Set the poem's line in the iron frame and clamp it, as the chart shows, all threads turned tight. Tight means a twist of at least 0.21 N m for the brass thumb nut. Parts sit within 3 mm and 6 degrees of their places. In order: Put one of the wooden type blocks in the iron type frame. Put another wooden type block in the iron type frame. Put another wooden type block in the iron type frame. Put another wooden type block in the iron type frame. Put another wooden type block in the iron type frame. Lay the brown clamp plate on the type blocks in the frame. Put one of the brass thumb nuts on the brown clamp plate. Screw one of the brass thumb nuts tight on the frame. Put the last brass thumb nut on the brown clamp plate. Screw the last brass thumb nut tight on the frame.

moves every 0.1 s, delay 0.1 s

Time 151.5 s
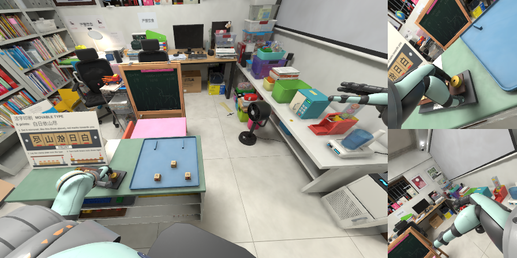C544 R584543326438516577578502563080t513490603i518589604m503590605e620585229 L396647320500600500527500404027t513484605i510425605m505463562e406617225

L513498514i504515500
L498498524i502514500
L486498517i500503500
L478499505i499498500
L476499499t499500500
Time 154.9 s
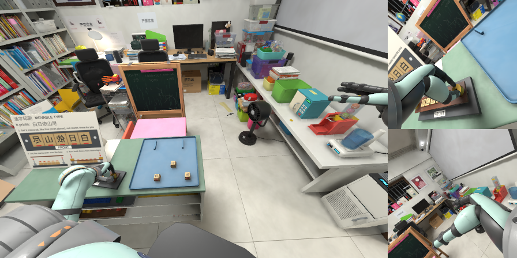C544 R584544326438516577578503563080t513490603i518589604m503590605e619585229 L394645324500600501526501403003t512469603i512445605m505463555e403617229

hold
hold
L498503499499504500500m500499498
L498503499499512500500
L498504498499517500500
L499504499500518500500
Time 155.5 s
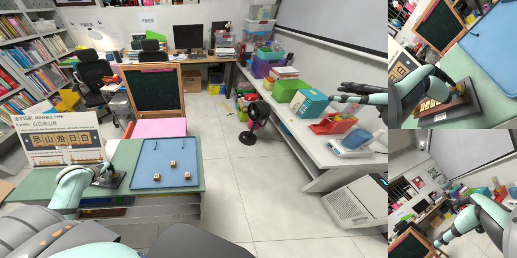C544 R584543327438516577578503563080t513490603i518589604m503590605e619585229 L394645324501600501511501401004t514470603i512444605m505462553e398614229

L499504499500519500500
L499504499499519500500
L500504499499519500500
L500504499500519500500
L501503499500519500500
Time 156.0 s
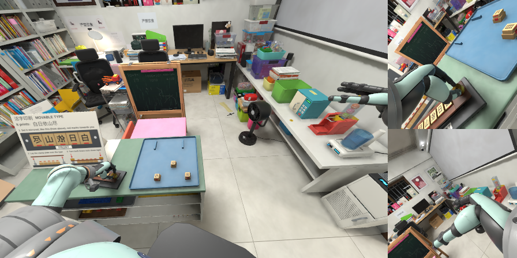C544 R584543326438516577578503563080t513490603i518589604m503590605e619585229 L394645324501600501479501402004t515470603i512444605m505462553e389607229

L501503499499519500500
L501504499499520500500
L502504499500520500500
L502504499500519500500
L502504499499520500500
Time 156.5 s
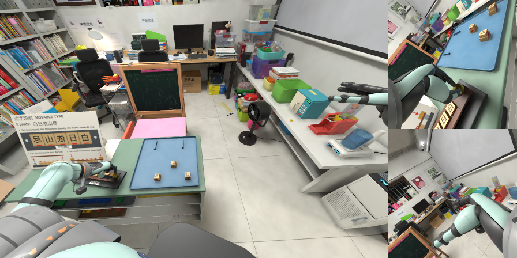C544 R584543326438516577578502563080t513490603i518589604m503590605e619585229 L393645324501600501444501417004t517470603i512444605m505462553e380599234

L503503499499520500500
L503504498500520500500
L503504498500516500500
L502504498
L502504498499503500500
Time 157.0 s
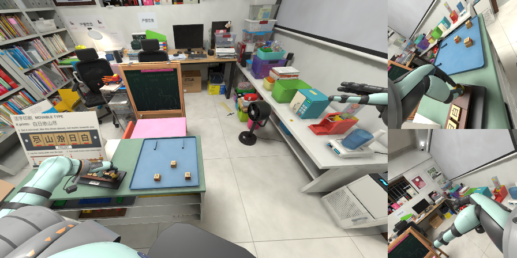C544 R584543326438516577578503563080t513490603i518589604m503590605e619585229 L394645324501600501423501436004t520471603i513445604m505462553e377596239

hold
hold
L502503497t498480491i504521491m500500501
L502502497t495493497i502510497m500501504
L502501497t493508501i500496500m500501508
Lt493513501i500491501m500500506
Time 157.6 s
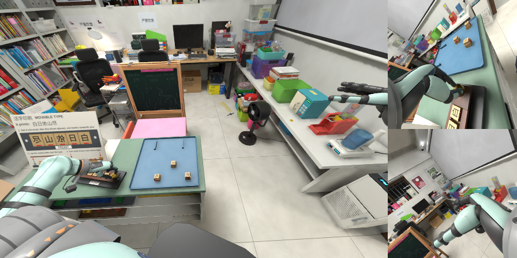C544 R584543326438516577578503563080t513490603i518589604m503590605e619585229 L394645324501600500423501436004t520472603i513446604m505463555e377596238

L501500498t493515501i500489501m500500503
Lt495513500i500491501m500500502
Lt498504500i500498500m500500503
Lt500500501i500501500
hold
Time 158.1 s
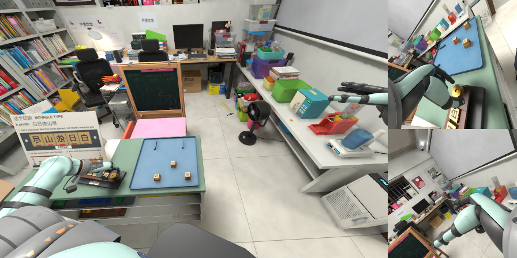C544 R584543326438516577578503563080t513490603i518589604m503590605e619585229 L394645323501600500423501437025t511487604i513435605m505464562e377596239

Lt501498500
hold
hold
L499499499500488500500e506505491
L499499499500475500500
L500498498500466501500e514511478
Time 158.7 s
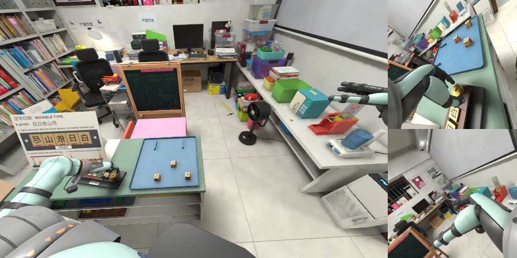C544 R584544326438516577578503563080t513490603i518589604m503590605e619585229 L394645323501600500431500427022t512484604i513437605m505463562e379598235

L500498498500460501500
L500497499501461500500e523519482
L500498499501466500500
L500500499500478501500
L500501500500490501500
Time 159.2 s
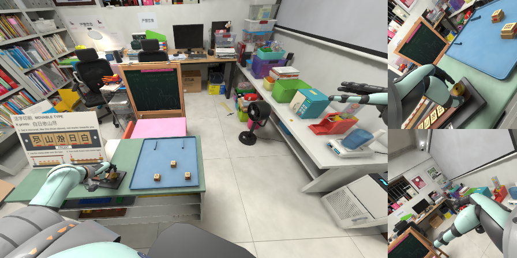C544 R584543326438516577578503563080t513490603i518589604m503590605e619585229 L393645323500600500491500400022t512484604i513437605m505463562e389606228

L500501500500496500500
hold
hold
hold
Lt500496500i500504500
L501499500501500500500
